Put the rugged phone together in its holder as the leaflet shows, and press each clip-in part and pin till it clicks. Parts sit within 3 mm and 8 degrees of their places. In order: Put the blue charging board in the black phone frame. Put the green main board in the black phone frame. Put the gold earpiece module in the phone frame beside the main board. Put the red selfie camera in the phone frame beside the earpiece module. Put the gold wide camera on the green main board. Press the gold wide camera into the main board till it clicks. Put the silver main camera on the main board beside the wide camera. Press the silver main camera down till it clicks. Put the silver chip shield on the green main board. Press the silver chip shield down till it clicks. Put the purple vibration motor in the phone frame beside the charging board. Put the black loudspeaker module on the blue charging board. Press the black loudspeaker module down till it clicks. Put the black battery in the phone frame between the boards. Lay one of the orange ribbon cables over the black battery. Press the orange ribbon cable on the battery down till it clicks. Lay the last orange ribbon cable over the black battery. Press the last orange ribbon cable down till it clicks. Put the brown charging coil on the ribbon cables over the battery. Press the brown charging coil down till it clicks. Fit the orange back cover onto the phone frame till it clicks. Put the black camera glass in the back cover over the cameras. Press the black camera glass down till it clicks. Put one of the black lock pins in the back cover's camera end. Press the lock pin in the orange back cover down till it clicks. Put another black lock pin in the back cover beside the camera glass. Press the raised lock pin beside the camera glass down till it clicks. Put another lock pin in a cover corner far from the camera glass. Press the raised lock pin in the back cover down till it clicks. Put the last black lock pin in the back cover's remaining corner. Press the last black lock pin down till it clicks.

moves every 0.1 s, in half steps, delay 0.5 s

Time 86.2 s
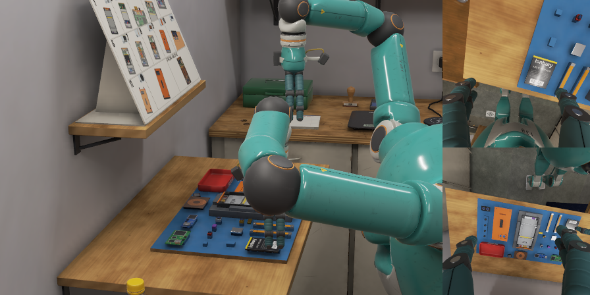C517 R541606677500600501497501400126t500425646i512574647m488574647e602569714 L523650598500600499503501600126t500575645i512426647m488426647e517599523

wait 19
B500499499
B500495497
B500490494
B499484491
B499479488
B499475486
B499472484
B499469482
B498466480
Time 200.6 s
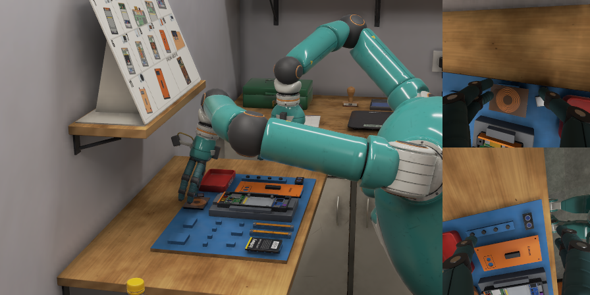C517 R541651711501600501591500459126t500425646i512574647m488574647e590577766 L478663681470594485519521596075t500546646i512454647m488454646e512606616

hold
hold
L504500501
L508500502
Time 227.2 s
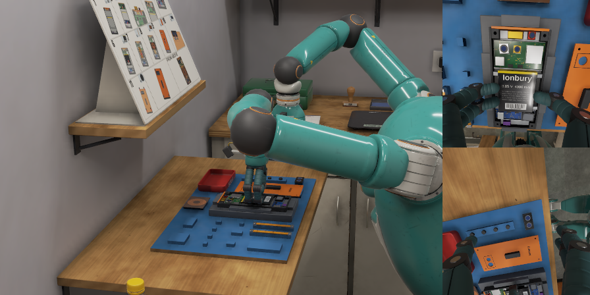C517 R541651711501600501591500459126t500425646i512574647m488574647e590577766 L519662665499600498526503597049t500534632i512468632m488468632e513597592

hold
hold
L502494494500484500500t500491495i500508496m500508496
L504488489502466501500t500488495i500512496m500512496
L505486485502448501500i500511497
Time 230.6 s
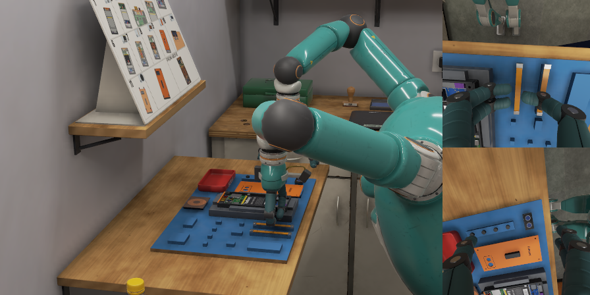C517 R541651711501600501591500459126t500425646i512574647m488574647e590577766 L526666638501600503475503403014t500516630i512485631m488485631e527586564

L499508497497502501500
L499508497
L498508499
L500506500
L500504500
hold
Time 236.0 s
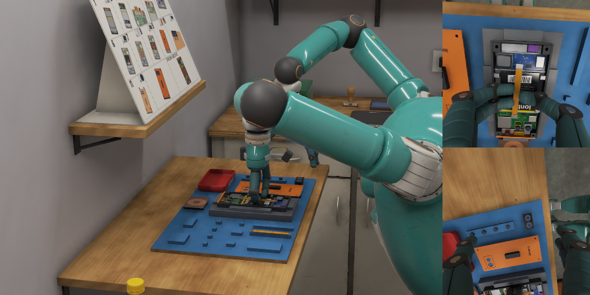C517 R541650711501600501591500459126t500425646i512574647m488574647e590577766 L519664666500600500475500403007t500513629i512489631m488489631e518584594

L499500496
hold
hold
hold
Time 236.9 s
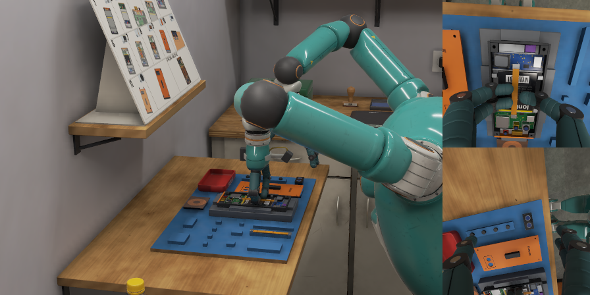C517 R541651711501600501591500459126t500425646i512574647m488574647e590577766 L519663665500600500475500403008t500513629i512488631m488488631e518584593

L501494503
hold
hold
hold
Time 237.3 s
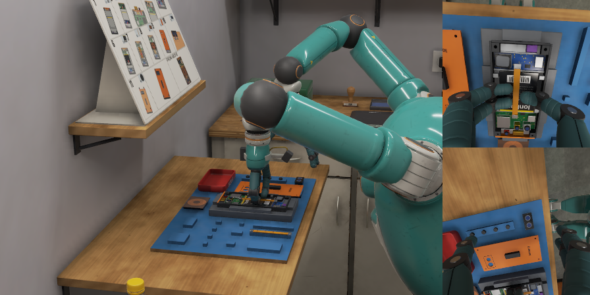C517 R541650711501600501591500459126t500425646i512574647m488574647e590577766 L519663666500600500475500403011t500515629i512486631m488486631e518584594

L502494507507500498500t500507500i500493500m500493500
L505488516516502495500
L506492521523502495500t500506500
L506498521523500495500
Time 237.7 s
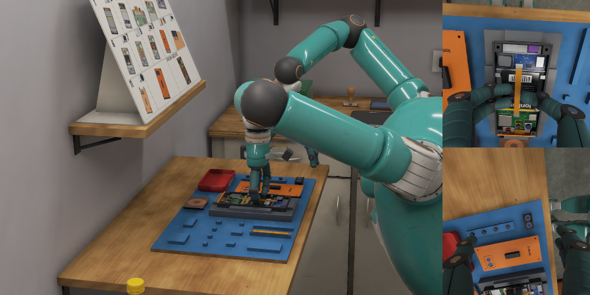C517 R541651711501600501591500459126t500425646i512574647m488574647e590577766 L519663666500600500475500403012t500515629i512486631m488486631e518584594

L504502514514500496500
L503504505
L500510500
L499514497
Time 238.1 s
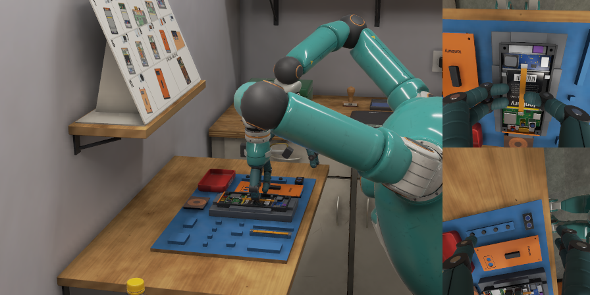C517 R541650711501600501591500459126t500425646i512574647m488574647e590577766 L520661669503599510474510404024t500521629i512480631m488480631e518585591

L499516497
L499520497
L500522500t500502503
L500522500
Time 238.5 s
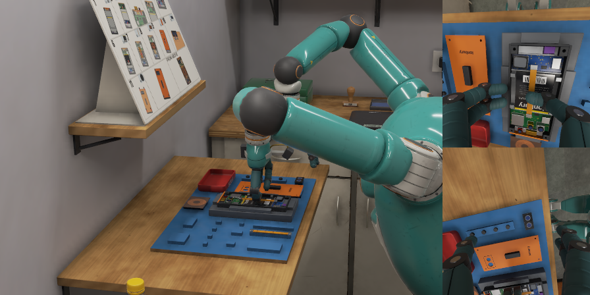C517 R541650711501600501591500459126t500425646i512574647m488574647e590577766 L521662671504599516474516405026t500522629i512479631m488479631e518587589

Lt500503505
Lt500504506
L500522500
Lt500505507
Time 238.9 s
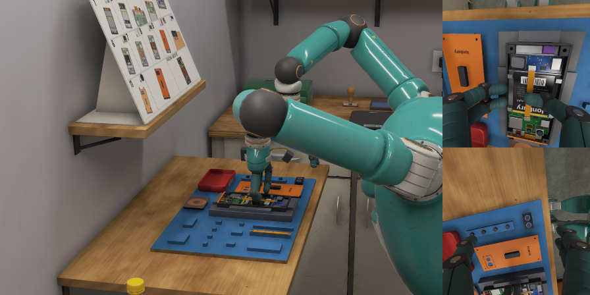C517 R541650711501600501591500459126t500425646i512574647m488574647e590577766 L520664671504599516474516405024t500520626i512479630m488479631e517587589

Lt500506507
hold
L500520500t500507508
L501506503t500508508
L501490503503502499500t500501506i500504500m500504500
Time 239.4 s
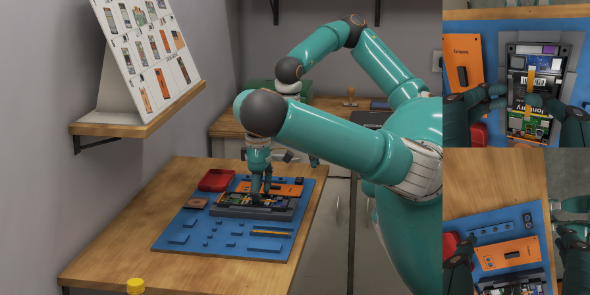C517 R541651711501600501591500459126t500425646i512574647m488574647e589577766 L520664671503599515474515405024t500520627i512479631m488479631e517587589

L501484496502516501500t500498502i500505500m500505500
L501482484501532504500t500495499i500505500m500505500
L502484473501552509500t500496496i500502499m500502499e507496473
L502488467500568513500t500491494i500506497m500506497
L503492463498578512500t500500498i500502499m500502499
L503494459496582511500t500496498i500505498m500505498
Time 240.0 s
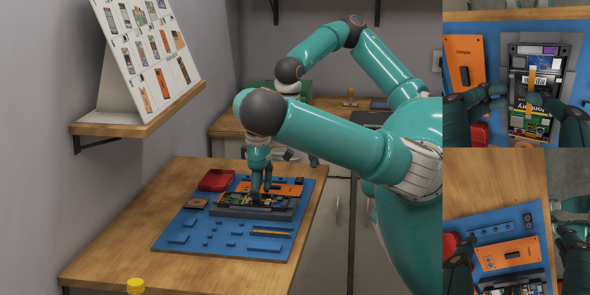C517 R541651711501600501591500459126t500425646i512574647m488574647e590578766 L521662671504599515472516405024t500522632i512481631m488481631e518587588

L503496459496586513500t500502502i500500501m500500501
L503498459496586511500i500498502m500498502e506508468
L503500459497588510500m500497502e508506469
L503502459497588510500
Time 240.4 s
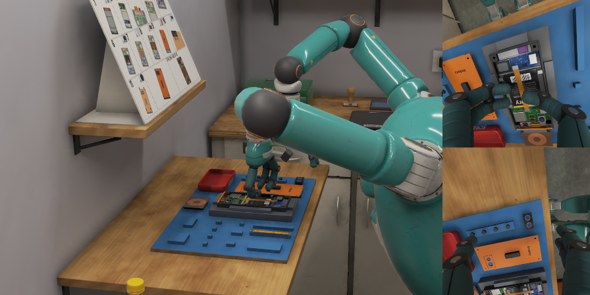C517 R541650711501600501591500459126t500425646i512574647m488574647e590577766 L521659664504599513429512430010t500514627i512486629m488487629e519587582

L503502459497586510500t500501501
L503504457495586509500
L503502457496588507500
L504504459494588506500e511506472
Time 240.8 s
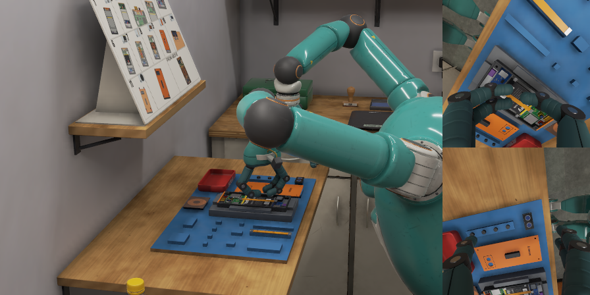C517 R541650711501600501591500459126t500425646i512574647m488574647e590577766 L522658655503600509401504487012t500515629i512486630m488486630e520589575

L504506459494588505500e512504475
L503506459494588505500
L503508457495586503500
L503510459495586503500
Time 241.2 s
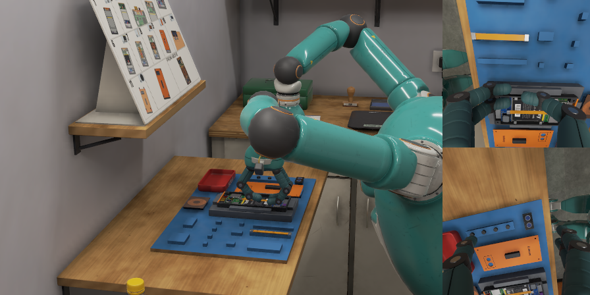C517 R541650711501600501591500459126t500425646i512574647m488574647e590577766 L522658646502600505414499550014t500516630i512485631m488485631e522593568

L502510461495582503500
L503512465496576501500e514508475
L503516471494560500500e510504482
L502516482496542501500
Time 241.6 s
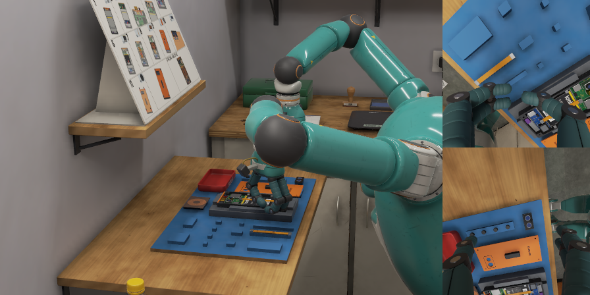C517 R541650711501600501591500459126t500425646i512574647m488574647e590577766 L523659638501600502455499589014t500516630i512485631m488485631e525595561

L501516490498524499500
L499514496
L500510500
L499506502
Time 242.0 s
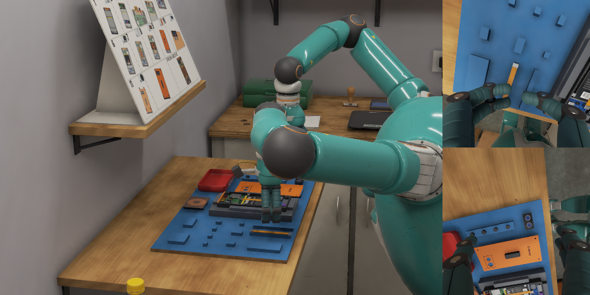C517 R541651711501600501591500459126t500425646i512574647m488574647e590577766 L524662630500600498511502599014t500516630i512485631m488485631e527597556

L500504500
hold
hold
hold
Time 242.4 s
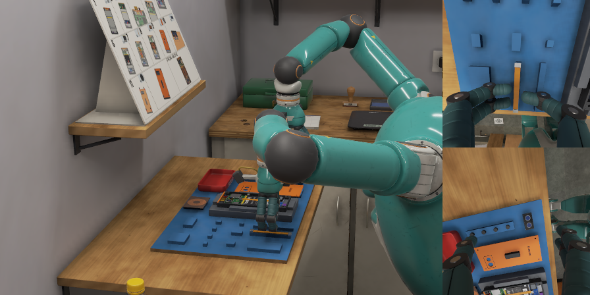C517 R541650711501600501591500459126t500425646i512574647m488574647e590577766 L524665628500600497526503596014t500516630i512485631m488485631e527598555

hold
L500504500
L500508500
L501512498
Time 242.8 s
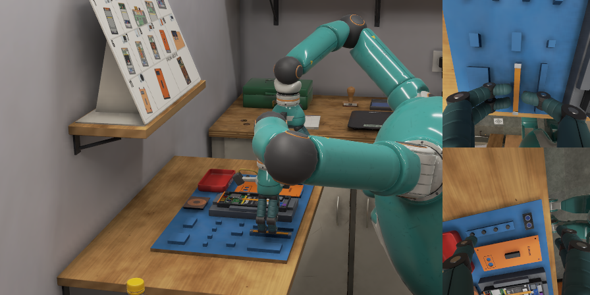C517 R541650711501600501591500459126t500425646i512574647m488574647e590577766 L524666628500600497526503597014t500516630i512485631m488485631e527598555

L501512498500498500500
L500508500
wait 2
Lt500495500i500504500m500504500
Li500505500m500505500
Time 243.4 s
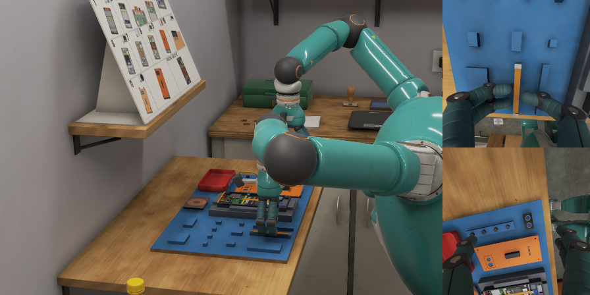C517 R541650711501600501591500459126t500425646i512574647m488574647e590577766 L524667627500600497526503597014t500516630i512485631m488485631e527599555

Lt500495500i500505500m500505500
Lt500501500i500505500m500505500
Li500505500m500505500
Lt500500499i500501500m500500499
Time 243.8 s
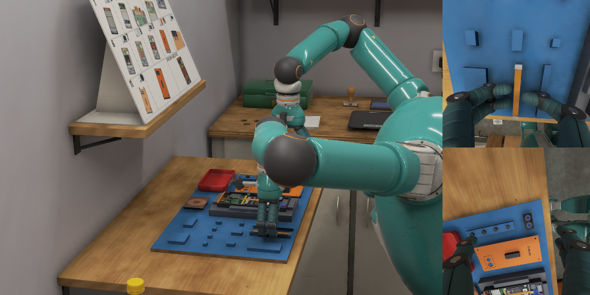C517 R541650711501600501591500459126t500425646i512574647m488574647e590577766 L524668628500600497525503597010t500514630i512487631m488487631e527599555

Lt500497498i500500499m500500499
hold
Lt500497499i500501499m500501500
hold
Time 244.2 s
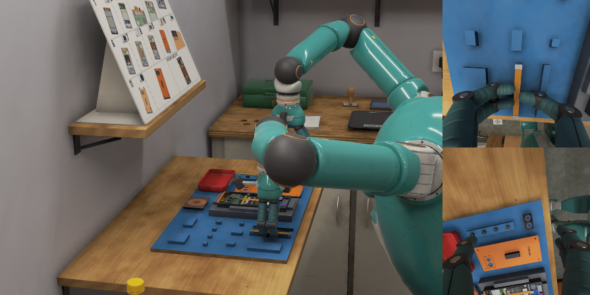C517 R541650711501600501591500459126t500425646i512574647m488574647e590577766 L524668628500600497525503597005t500513630i512492631m488492631e527599555

hold
L500498500t500499500m500502499
L500492500
L498478506t500499500
L496464518i500501500m500501500
L493458542
L490460566t500498499
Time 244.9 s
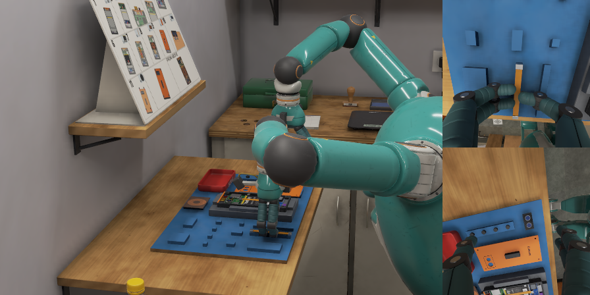C517 R541650711501600501591500459126t500425646i512574647m488574647e590577766 L524668628500600497525503597003t500511629i512492630m488491630e527599555

L485470586503500499500i500501499e463482583
L484482596e463486589
L485494594503498499500i500502499e467496592
L487502586e474500582
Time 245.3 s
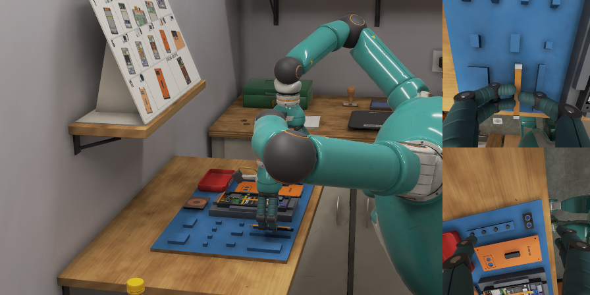C517 R541650711501600501591500459126t500425646i512574647m488574647e590577766 L523662630500600497525503597002t500511629i512492630m488492630e525597559

L489510568
L492514546502500501500
L497516524
L500516506
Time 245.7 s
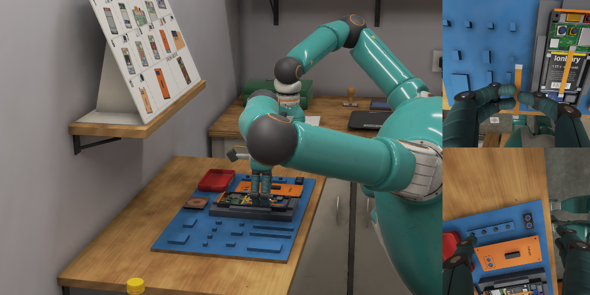C517 R541650711501600501591500459126t500425646i512574647m488574647e590577766 L520657649500600498525502597001t500510629i512492630m488492630e517594577

L500510500
L498506499
hold
hold
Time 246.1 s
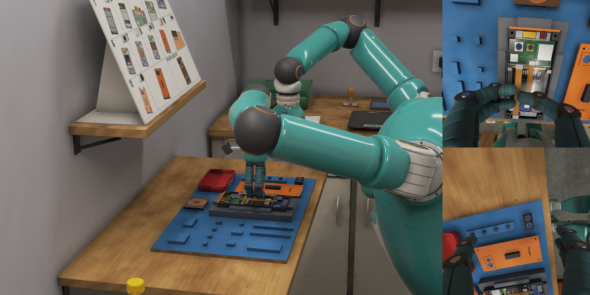C517 R541650711501600501591500459126t500425646i512574647m488574647e590578766 L518659662501600498524502597001t500510629i512493630m488492630e514596588

hold
hold
hold
L500504500501500503500
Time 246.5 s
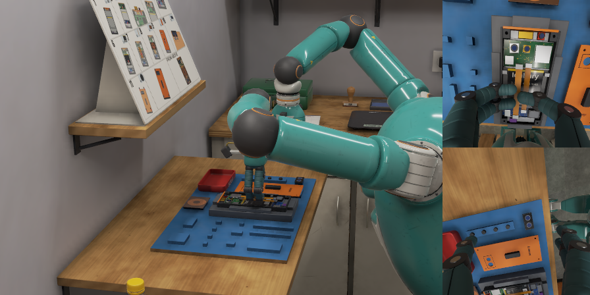C517 R541650711501600501591500459126t500425646i512574647m488574647e590578766 L518661662501600499524501597001t500510629i512493630m488492630e514597588

L501510498
L503510499
L500508500
hold
L500502500i500501500
Lt500499500i500499500m500500499
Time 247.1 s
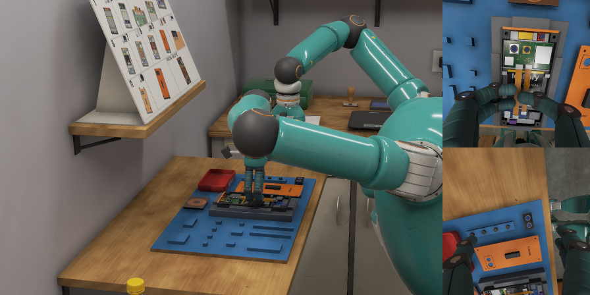C517 R541650711501600501591500459126t500425646i512574647m488574647e590578766 L518662662499600499524501597001t500510629i512493630m488492630e514597588

Lt500502500i500497500m500497500
Lt500503500i500496500m500496500
Lt500503501i500496501m500496501
Lt500502501
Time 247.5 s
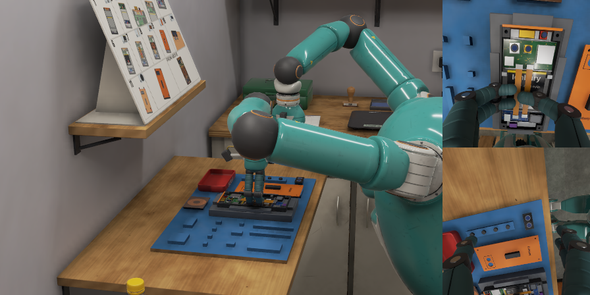C517 R541651711501600501591500459126t500425646i512574647m488574647e590578766 L518663662500600499524501597001t500510629i512493630m488492630e514598588

Li500499500
L499500502
L501500504
L501500504
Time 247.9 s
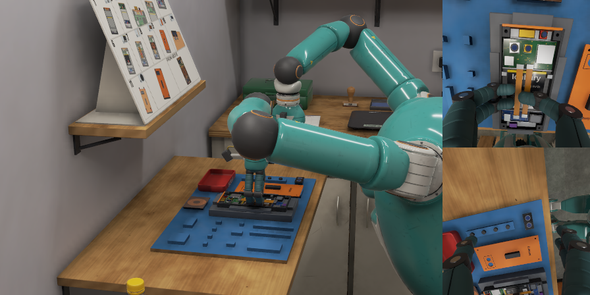C517 R541650711501600501591500459126t500425646i512574647m488574647e590578766 L518663662500600499524501597007t500513629i512489631m488489630e514598588

L501500504
hold
hold
hold
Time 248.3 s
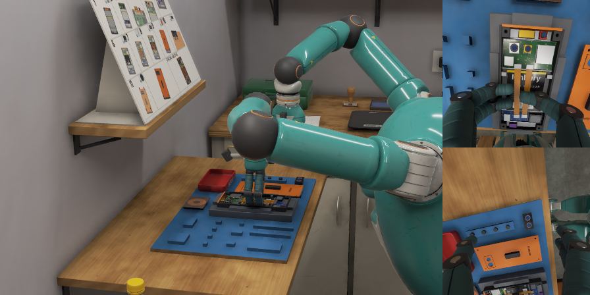C517 R541650711501600501591500459126t500425646i512574647m488574647e590578766 L518663662500600499524501597008t500513630i512488630m488488631e514598588

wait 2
L501500498t500502500i500498500m500498500
L499500496
L499500496i500498500
L499496496
L499494497
hold
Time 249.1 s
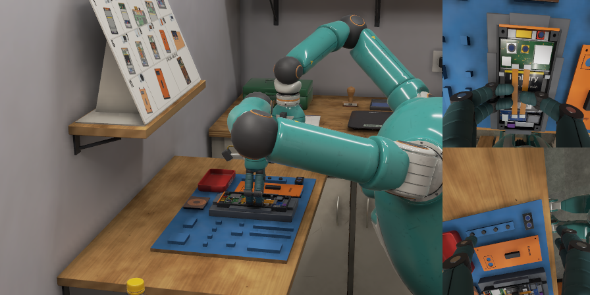C517 R541651711501600501591500459126t500425646i512574647m488574647e590578766 L518663663499600499524501597009t500514630i512488630m488488631e514598588

hold
hold
L499494496t500508500i500492500m500492500
L499490491498500499500t500511500i500489500m500489500
